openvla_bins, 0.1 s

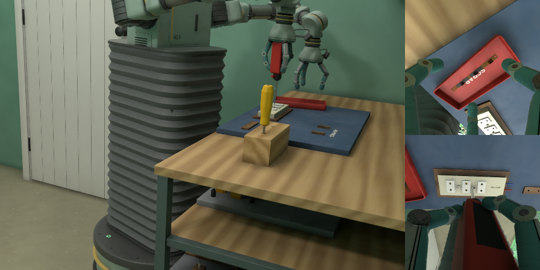R 264 -236 1610, -10 96 24, -79 7 -61, 37, tips 0 -23 144, 30 6 146, -21 16 146. L 415 -198 1814, -6 96 27, 91 17 -39, 94, tips 0 55 147, 48 -27 147, -47 -27 147. Base. Camera 1180, 6 -96 -27

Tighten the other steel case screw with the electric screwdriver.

128 128 128 128 129 129 39 128 128 128 128 128 128 128 128 128 128 128 128 128 128 128 168 128 128 128 128 128 128 128 128 128 128 128 128
